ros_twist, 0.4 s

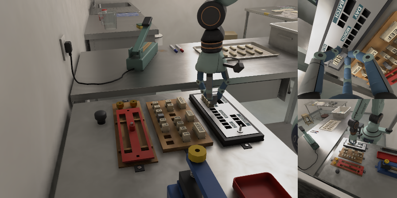R 320 -143 68, -7 0 -100, 99 10 -7, 13, tips 0 -26 149, 7 5 145, -7 5 145. Base. Camera 560 527 420, -6 -89 -46, -100 8 -3

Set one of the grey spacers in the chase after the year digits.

twist: {linear: {x: -0.001, y: 0.001, z: -0.032}, angular: {x: -0.05, y: -0.05, z: 0.00}}
gripper: {position: 0.000}
thumb: {thumb_x: 0.000, thumb_y: 0.000, thumb_z: 0.000}
index: {index_x: 0.000, index_y: 0.000, index_z: 0.000}
middle: {middle_x: 0.000, middle_y: 0.000, middle_z: 0.000}
cmd_vel: {linear: {x: 0.000, y: 0.000}, angular: {z: 0.000}}
